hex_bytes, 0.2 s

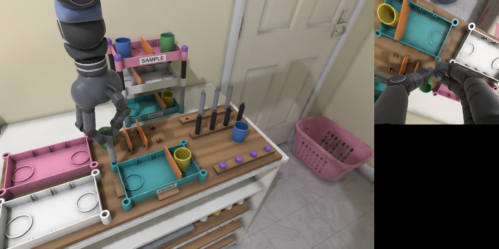R -179 406 422, 1 100 1, -69 1 -72, 4, tips 0 -14 176, 15 10 177, -15 15 178. Base. Camera 577, 4 66 75, 100 -6 0

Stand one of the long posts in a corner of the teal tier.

8077FF8297DB7E6800FFF800800800800800800800800800800800800
